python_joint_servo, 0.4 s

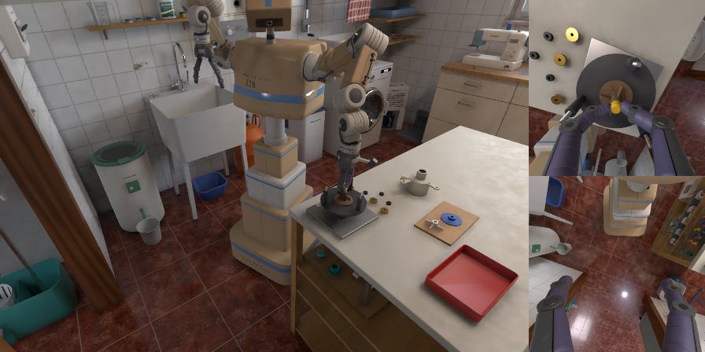R joints 147 0 -108 82 -84 58 75, 337 -83 384, 0 0 -100, 0 100 0, 126, tips 0 -74 146, 0 74 147. L joints -42 134 0 90 -37 30 -53, 367 541 118, 0 0 -100, 100 5 0, 10, tips 0 12 145, 0 -14 144. Torso joints 516. Base. Camera 1150 822 702, -66 -52 -55, -60 80 -5
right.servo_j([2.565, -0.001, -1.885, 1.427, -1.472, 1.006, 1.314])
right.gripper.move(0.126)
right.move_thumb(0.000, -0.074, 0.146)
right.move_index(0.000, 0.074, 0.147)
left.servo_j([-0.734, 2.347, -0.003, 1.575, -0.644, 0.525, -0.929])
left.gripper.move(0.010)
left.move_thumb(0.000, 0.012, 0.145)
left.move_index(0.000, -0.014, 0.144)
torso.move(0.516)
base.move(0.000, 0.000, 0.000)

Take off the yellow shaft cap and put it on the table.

right.servo_j([2.565, 0.002, -1.883, 1.431, -1.472, 1.004, 1.316])
left.servo_j([-0.713, 2.351, -0.008, 1.584, -0.654, 0.533, -0.930])
left.gripper.move(0.000)
left.move_thumb(0.000, -0.029, 0.113)
left.move_index(0.000, 0.037, 0.098)
